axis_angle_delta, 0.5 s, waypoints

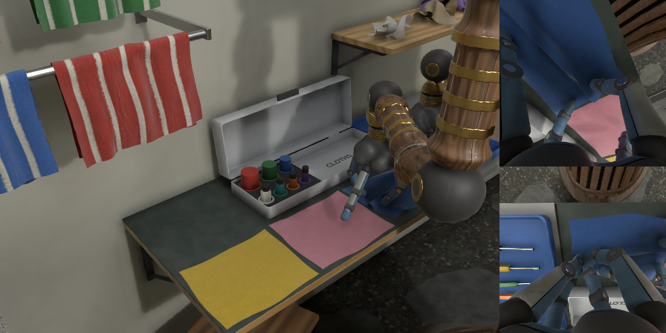R 388 -134 834, 0 0 -100, 71 70 0, 0, tips 0 -6 182, 13 0 171, 1 7 182, -11 2 173. L 394 56 802, 0 0 -100, -98 -19 0, 46, tips 0 33 179, 144 0 159, 0 -32 179, -144 0 160. Base. Camera -261 929 1541, 70 -50 -52, -60 -80 -5

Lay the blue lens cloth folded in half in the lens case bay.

right thumb: 0.0 2.7 -1.6; index: -1.0 0.0 -0.6; middle: -0.1 -3.7 -2.4; ring: 1.7 -0.1 -1.1
left position: 0.1 0.1 -0.3; rotation: -0.02 0.11 -0.99 0.5; gripper: 4.5; thumb: 0.0 0.0 0.0; index: 0.2 0.0 -0.2; middle: 0.0 0.0 0.0; ring: -0.3 0.0 -0.3
base: 0.0 0.0 0.0
